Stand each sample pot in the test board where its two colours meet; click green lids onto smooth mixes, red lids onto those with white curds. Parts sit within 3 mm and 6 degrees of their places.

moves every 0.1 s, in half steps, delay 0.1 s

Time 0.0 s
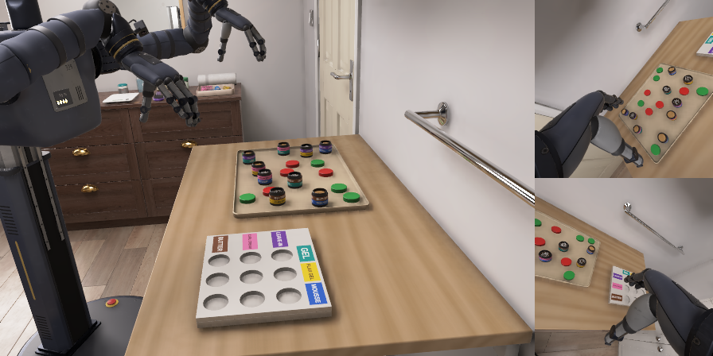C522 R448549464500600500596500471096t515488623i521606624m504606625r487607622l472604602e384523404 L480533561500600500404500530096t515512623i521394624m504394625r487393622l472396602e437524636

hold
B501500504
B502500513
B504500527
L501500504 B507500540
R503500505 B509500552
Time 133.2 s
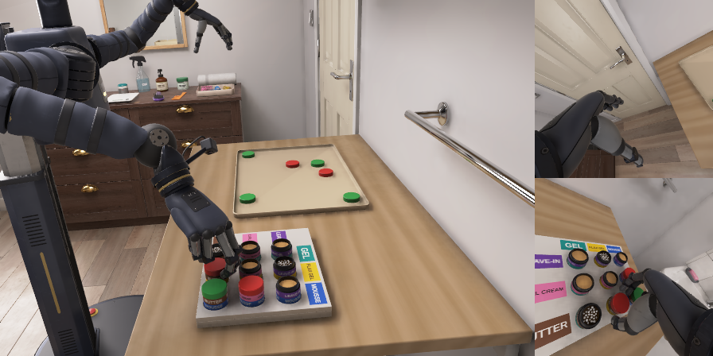C522 R473599406500600500575500433050t515514624i524579625m506579625r490540565l478539558e382518404 L452533637500600500405500468096t515512623i521394624m504394625r487393622l472396602e374525673

Rr500500502l500500502
R498494500
R498490500
R500484500
R502480499499500498500
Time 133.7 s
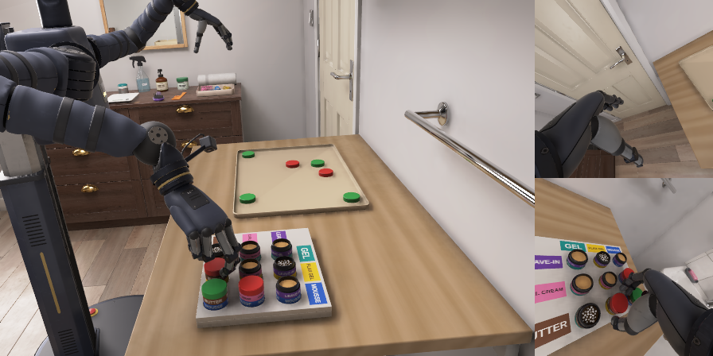C522 R473597406500600500575500433050t515514624i524579625m506579625r490540566l478539559e381517404 L452533637500600500405500468096t515512623i521394624m504394625r487393622l472396602e374525673

R513482489497500495500
R523488479495500495500
R528494476494500492500
R523500479494500492500e507514497
R513506487495500495500e507510497
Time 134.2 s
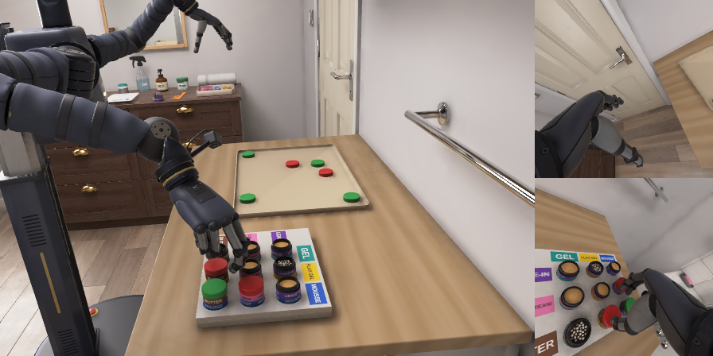C522 R479594401506600495574493434050t515514624i524579625m506579625r490540566l478539559e383518404 L452533637500600500405500468096t515512623i521394624m504394625r487393622l472396602e374525673

R505508495e502506499
R500508498
R500510500
R500514500
R500522500
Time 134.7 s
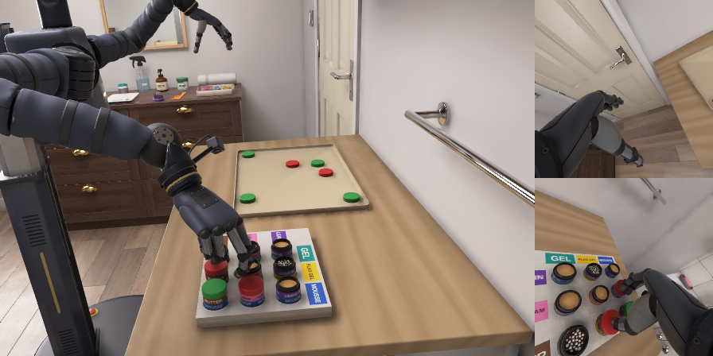C522 R479595400507600495574492434050t514514624i524579625m506579625r490540566l478539559e384519404 L452533637500600500405500468096t515512623i521394624m504394625r487393622l472396602e374525673

R499532498
R499538498t502500501
R499540496
hold
Rt504498502
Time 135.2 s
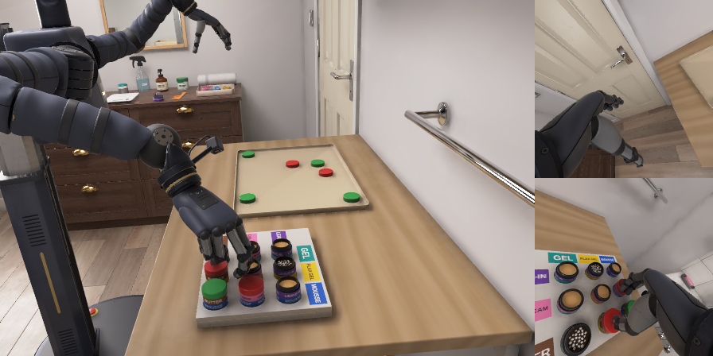C522 R479596401506600496575493434048t513516623i524579625m506579625r490540566l478539559e385519404 L451533638500600500405500468096t515512623i521394624m504394625r487393622l472396602e374525673

Rt504497502
R501536494t505497502
R501522494t505496502
R501504494
R505494503496498499500t505495501
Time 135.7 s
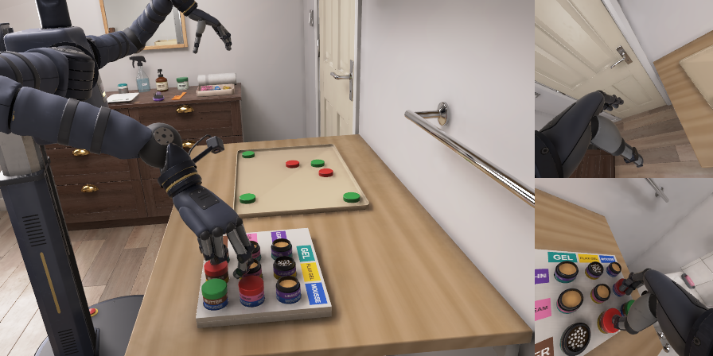C522 R479595400505600496575494434049t515515625i524579625m506579625r490540566l478539559e384519404 L452533637500600500405500468096t515512623i521394624m504394625r487393622l472396602e374525673

R511486521497494497500
R521482552499492498500t502499500
R532484575498492500500t498501499
R540492592500490502500t497502499e556520497
R545498595500490502500e566524499
